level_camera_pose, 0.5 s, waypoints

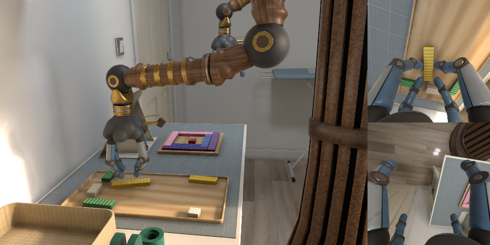R 194 242 1654, 0 100 0, -74 0 -67, 195, tips 0 -110 179, 109 0 179, 0 109 179, -109 0 179. L -188 429 948, 0 100 0, 79 0 -62, 46, tips 0 33 179, 33 0 179, 0 -33 179, -33 0 179. Base. Camera 490, -1 29 96, 100 4 0
R549561663500600500426500433195t500500500i500500500m500500500r500500500 L453607487500600500579500438046t500500500i500500500m500500500r500500500 B500500500

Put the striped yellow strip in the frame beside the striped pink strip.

R548561663500600500426500433195 L453615487500600500577500437046
